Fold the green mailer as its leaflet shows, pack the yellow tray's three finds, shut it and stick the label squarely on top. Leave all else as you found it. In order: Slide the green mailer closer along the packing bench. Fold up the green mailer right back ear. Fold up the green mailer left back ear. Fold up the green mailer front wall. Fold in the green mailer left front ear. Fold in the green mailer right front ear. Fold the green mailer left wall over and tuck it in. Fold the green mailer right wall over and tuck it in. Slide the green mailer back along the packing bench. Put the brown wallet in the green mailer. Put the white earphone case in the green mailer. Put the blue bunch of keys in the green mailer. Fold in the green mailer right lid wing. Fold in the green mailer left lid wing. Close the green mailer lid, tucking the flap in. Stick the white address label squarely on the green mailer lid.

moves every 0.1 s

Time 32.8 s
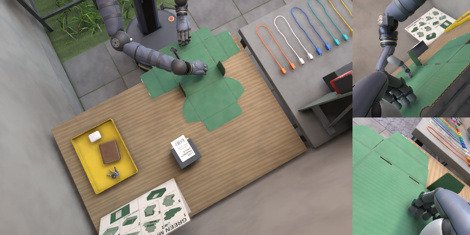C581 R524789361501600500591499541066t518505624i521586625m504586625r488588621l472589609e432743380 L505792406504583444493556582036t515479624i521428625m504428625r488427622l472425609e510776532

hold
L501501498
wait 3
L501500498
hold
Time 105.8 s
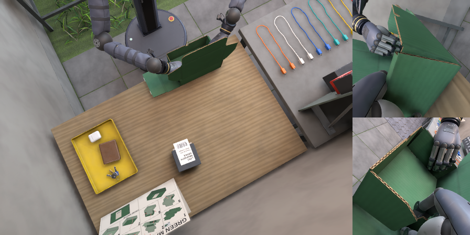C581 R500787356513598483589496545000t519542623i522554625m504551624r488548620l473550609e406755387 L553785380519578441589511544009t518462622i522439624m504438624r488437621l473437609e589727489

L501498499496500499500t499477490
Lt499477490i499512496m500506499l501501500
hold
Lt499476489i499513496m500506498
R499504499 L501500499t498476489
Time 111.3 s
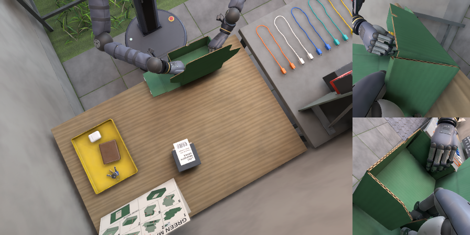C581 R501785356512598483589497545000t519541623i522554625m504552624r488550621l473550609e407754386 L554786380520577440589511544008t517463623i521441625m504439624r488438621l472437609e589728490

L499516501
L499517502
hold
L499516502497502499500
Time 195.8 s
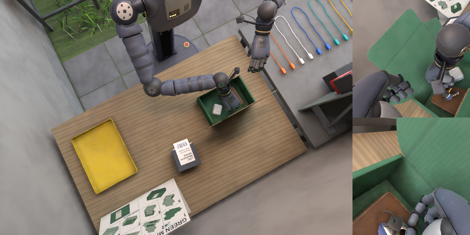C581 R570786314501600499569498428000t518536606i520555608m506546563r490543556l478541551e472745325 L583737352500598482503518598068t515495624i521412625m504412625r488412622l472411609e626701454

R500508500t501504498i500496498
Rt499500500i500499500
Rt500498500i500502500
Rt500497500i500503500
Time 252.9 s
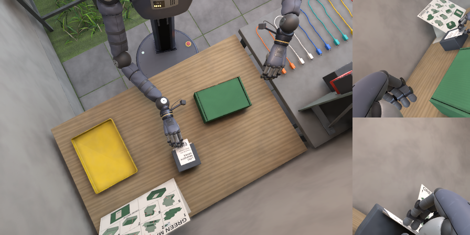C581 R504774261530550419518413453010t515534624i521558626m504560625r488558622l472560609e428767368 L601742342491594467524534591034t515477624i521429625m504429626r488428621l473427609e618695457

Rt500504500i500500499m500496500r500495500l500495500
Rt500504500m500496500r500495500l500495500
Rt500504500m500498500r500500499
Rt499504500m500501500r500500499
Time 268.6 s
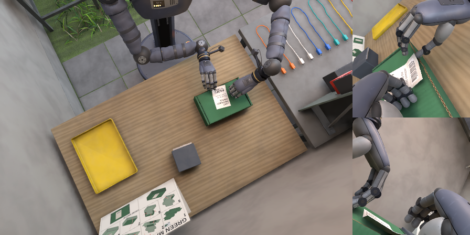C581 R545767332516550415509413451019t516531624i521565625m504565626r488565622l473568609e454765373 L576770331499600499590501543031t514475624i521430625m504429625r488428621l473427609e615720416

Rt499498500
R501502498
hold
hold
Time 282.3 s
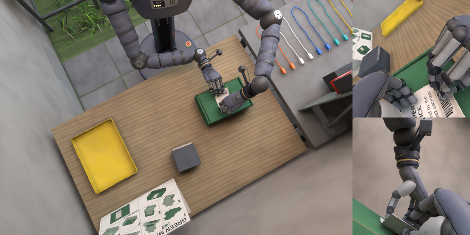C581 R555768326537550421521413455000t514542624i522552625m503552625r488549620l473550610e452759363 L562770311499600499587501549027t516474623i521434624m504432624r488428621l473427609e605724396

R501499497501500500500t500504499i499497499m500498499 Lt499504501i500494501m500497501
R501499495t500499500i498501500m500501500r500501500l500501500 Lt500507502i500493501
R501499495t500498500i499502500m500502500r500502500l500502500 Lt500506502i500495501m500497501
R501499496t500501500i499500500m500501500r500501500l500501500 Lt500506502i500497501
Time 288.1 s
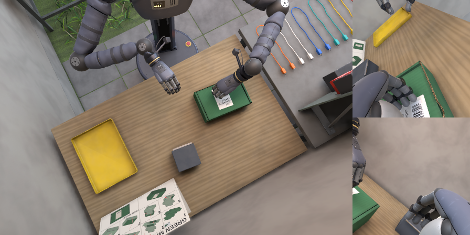C581 R497746326535582455550443435034t514522624i521572626m504572626r487571622l473574610e388736354 L554766329498600499589502546034t515478624i521429625m504428625r488428621l473427609e613721410

L528460522496486504500
L537470529495481506500
L542477530494479507500
L543480530494479506500
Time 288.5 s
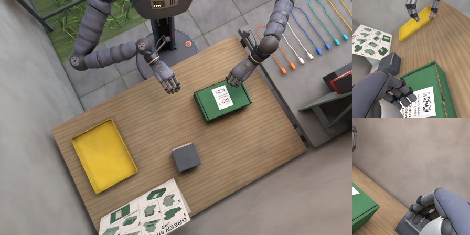C581 R497745326535582455550443435034t514522624i521572626m504572626r487571622l473574610e388736354 L569750340492599490573513567034t515478624i521429625m504428625r488428621l473427609e620710433

L542479530494479506500
L542479531494478506500
R499500500 L539481529495480506500e488461555
L524489517497488504500e491481532
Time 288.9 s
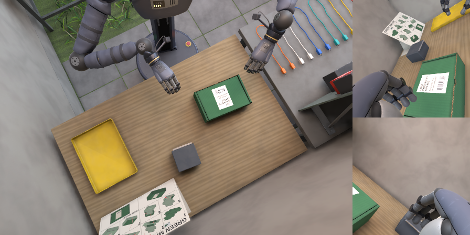C581 R497746326535582455550443435034t514522624i521572626m504572626r487571622l473574610e388736354 L584742351489597479551523583034t515478624i521429625m504428625r488428621l473427609e618692460

hold
L501501499
hold
hold
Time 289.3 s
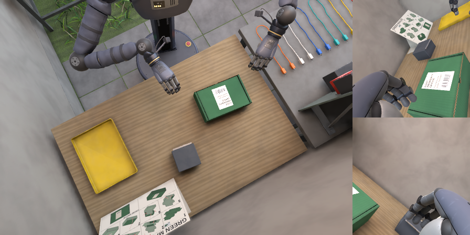C581 R497746326535582455550443435034t514522624i521572626m504572626r487571622l473574610e388736354 L588740353488596477544526586034t515478624i521429625m504428625r488428621l473427609e617691462

hold
hold
R500500501
R499499502
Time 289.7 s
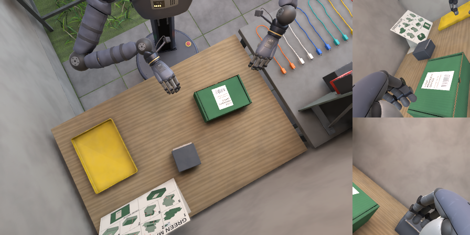C581 R497746326535582455550443435034t514522624i521572626m504572626r487571622l473574610e388736354 L588740354488596477544526586034t515478624i521429625m504428625r488428621l473427609e617691462

hold
R499499501
hold
hold
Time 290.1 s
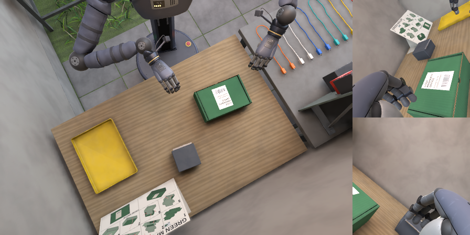C581 R496745327535582455550443435034t514522624i521572626m504572626r487571622l473574610e388736354 L588740354488597477545526586034t515478624i521429625m504428625r488428621l473427609e617692462

hold
hold
hold
hold
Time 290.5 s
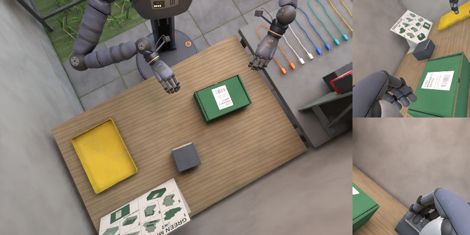C581 R496745327535582455550443435034t514522624i521572626m504572626r487571622l473574610e388736354 L588740354488597477545526586034t515478624i521429625m504428625r488428621l473427609e617692462

hold
hold
hold
hold
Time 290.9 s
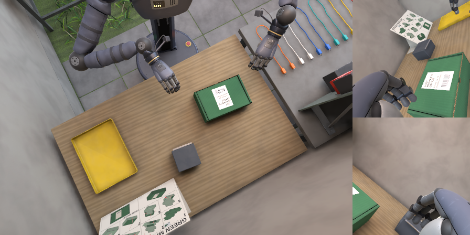C581 R496745327535582455550443435034t514522624i521572626m504572626r487571622l473574610e388736354 L588740354488597477545526586034t515478624i521429625m504428625r488428621l473427609e617692462

done
